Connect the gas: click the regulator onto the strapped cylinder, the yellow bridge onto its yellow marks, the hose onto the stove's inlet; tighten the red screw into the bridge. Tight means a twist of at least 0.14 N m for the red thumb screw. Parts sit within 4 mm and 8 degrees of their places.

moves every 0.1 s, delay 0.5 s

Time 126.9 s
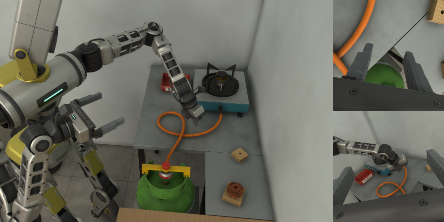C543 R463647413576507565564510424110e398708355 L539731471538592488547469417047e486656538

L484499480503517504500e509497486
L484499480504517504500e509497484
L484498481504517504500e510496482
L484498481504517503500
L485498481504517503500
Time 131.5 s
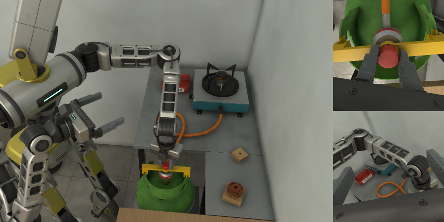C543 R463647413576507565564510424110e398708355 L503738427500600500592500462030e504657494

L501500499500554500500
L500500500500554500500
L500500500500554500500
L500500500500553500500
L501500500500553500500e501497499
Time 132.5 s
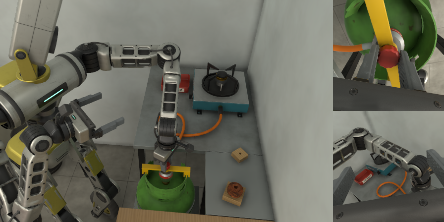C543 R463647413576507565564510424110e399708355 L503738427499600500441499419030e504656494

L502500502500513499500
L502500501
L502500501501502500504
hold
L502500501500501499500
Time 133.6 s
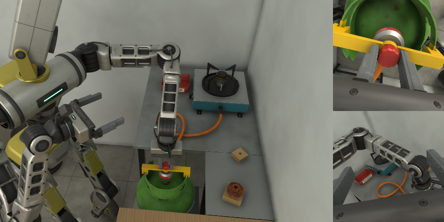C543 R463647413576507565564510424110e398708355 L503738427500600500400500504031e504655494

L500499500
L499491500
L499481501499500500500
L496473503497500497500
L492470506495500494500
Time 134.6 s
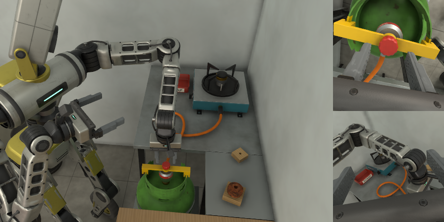C543 R463647413576507565564510424110e398708355 L502729428503600497400503504053e504651497

L493491506496500494500e496496510
L496496503
L499499501499500500500
hold
hold
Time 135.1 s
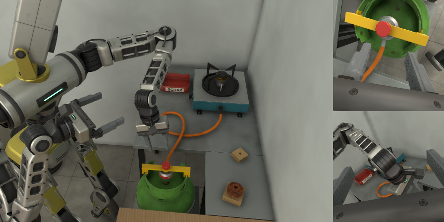C543 R463647413576507565564510424110e398708355 L495718434522595481403523502053e501647511

hold
hold
hold
hold
hold
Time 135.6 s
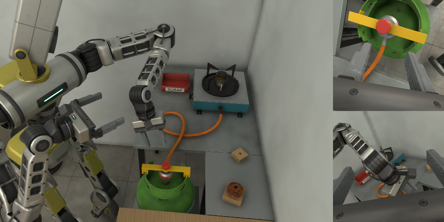C543 R463647413576507565564510424110e399708355 L494716435526594477404527501053e499646514

hold
hold
hold
hold
hold
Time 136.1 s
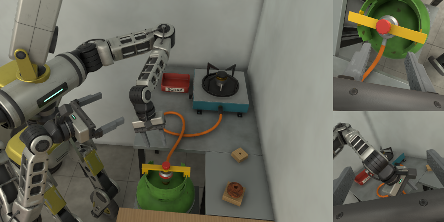C543 R463647413576507565564510424110e399708355 L494716435526594478404527501053e499646514

hold
hold
hold
hold
hold
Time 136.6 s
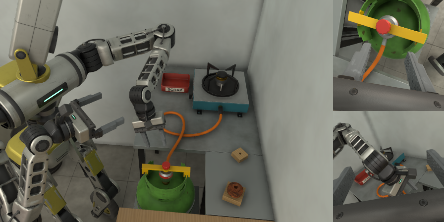C543 R463647413576507565564510424110e399708355 L494716435526594478404527501053e499646514

done
